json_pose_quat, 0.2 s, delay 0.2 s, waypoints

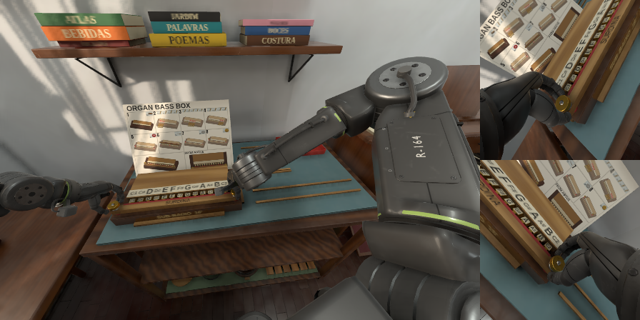R 449 -159 95, -2 -1 -100, 100 -8 -2, 32, tips 13 17 104, 20 61 105, 5 61 105, -9 34 48, -19 35 43. L 554 207 94, -1 2 -100, -75 66 2, 33, tips 11 -17 104, 20 -62 105, 4 -63 105, -9 -35 47, -18 -35 43. Base. Head -24 40. Camera 132 -35 520, 70 -31 -64, -41 -91 0
{"right": {"position": [0.449, -0.159, 0.095], "rotation": [0.003, -0.735, -0.678, 0.009], "gripper": 0.032, "thumb": [0.013, 0.017, 0.104], "index": [0.020, 0.061, 0.105], "middle": [0.005, 0.061, 0.105], "ring": [-0.009, 0.034, 0.048], "little": [-0.019, 0.035, 0.043]}, "left": {"position": [0.554, 0.207, 0.094], "rotation": [0.000, 0.411, -0.912, -0.009], "gripper": 0.033, "thumb": [0.011, -0.017, 0.104], "index": [0.020, -0.062, 0.105], "middle": [0.004, -0.063, 0.105], "ring": [-0.009, -0.035, 0.047], "little": [-0.018, -0.035, 0.043]}, "base": [0.000, 0.000, 0.000], "head": [-0.418, 0.697]}

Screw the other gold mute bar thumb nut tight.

{"right": {"position": [0.450, -0.160, 0.095], "rotation": [0.002, -0.583, -0.812, 0.003], "gripper": 0.033, "middle": [0.005, 0.062, 0.105], "ring": [-0.009, 0.033, 0.052], "little": [-0.018, 0.034, 0.045]}, "left": {"position": [0.553, 0.206, 0.095], "rotation": [0.003, 0.577, -0.816, -0.002], "thumb": [0.012, -0.017, 0.104], "index": [0.019, -0.062, 0.105], "middle": [0.005, -0.062, 0.105], "ring": [-0.009, -0.034, 0.051], "little": [-0.018, -0.034, 0.047]}, "head": [-0.416, 0.697]}
